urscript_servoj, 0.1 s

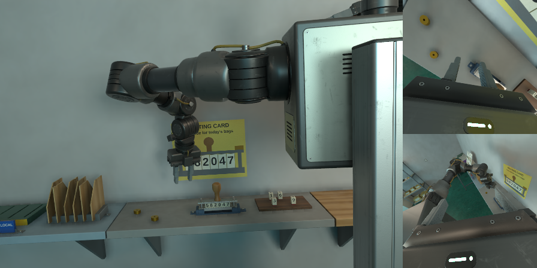R joints 143 37 -108 138 -1 -2 -37, 320 36 589, 7 95 -29, 98 -13 -18, 110. L joints 98 65 -117 106 -63 -20 -21, 508 499 131, 29 16 -94, 51 -86 1, 43. Torso joints 837. Base. Camera -656 280 451, 98 12 -13, 11 -99 -7
servoj([2.4919, 0.6407, -1.8762, 2.4102, -0.0256, -0.0314, -0.6533]) # right
rq_move(0) # right
servoj([1.7130, 1.1344, -2.0441, 1.8438, -1.0922, -0.3426, -0.3749]) # left
rq_move(156) # left
set_torso([0.837])
set_base([0.000, 0.000, 0.0000])

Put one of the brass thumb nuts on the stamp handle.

servoj([1.6449, 1.1036, -2.0295, 1.5741, -1.1276, -0.1914, -0.2173]) # left
set_base([0.000, 0.000, 0.0001])
